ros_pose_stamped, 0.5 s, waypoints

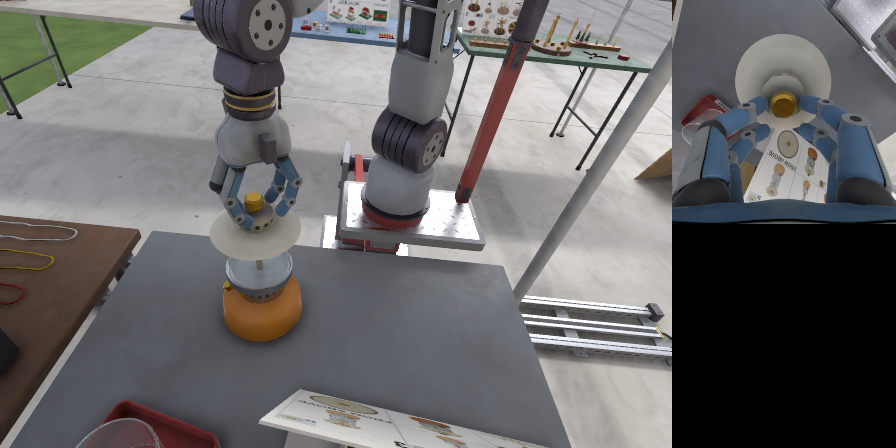R 626 -258 276, 0 0 -100, -60 80 0, 35, tips 19 -25 147, 18 26 147, -18 25 147, -18 -25 146. Base. Camera 1047 -144 623, -75 0 -66, -6 99 8
pose: {position: {x: 0.6264, y: -0.2583, z: 0.2761}, orientation: {x: 0.319, y: -0.948, z: -0.001, w: 0.002}}
gripper: {position: 0.0350}
thumb: {thumb_x: 0.0187, thumb_y: -0.0254, thumb_z: 0.1467}
index: {index_x: 0.0184, index_y: 0.0256, index_z: 0.1466}
middle: {middle_x: -0.0184, middle_y: 0.0254, middle_z: 0.1466}
ring: {ring_x: -0.0184, ring_y: -0.0251, ring_z: 0.1464}
base: {forward: 0.0000, left: 0.0000, turn_left: 0.000}

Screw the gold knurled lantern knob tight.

pose: {position: {x: 0.6276, y: -0.2578, z: 0.2762}, orientation: {x: 0.318, y: -0.948, z: -0.001, w: 0.002}}
gripper: {position: 0.0225}
thumb: {thumb_x: 0.0187, thumb_y: -0.0183, thumb_z: 0.1467}
index: {index_x: 0.0184, index_y: 0.0188, index_z: 0.1467}
middle: {middle_x: -0.0184, middle_y: 0.0188, middle_z: 0.1466}
ring: {ring_x: -0.0184, ring_y: -0.0189, ring_z: 0.1464}
base: {forward: 0.0000, left: 0.0005, turn_left: 0.000}
